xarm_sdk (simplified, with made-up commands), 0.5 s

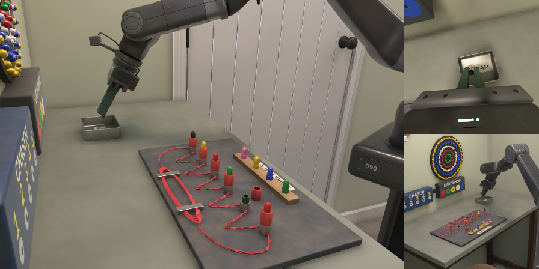R 588 -600 71, 42 -24 -88, -50 -87 0, 11. Base. Camera 983 146 318, -66 -66 -36, -71 70 3
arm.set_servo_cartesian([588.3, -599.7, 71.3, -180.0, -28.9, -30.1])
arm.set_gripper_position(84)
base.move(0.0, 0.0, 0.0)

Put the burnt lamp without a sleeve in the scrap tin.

arm.set_servo_cartesian([585.3, -596.7, 27.5, -179.9, -28.7, -30.1])
arm.set_gripper_position(184)
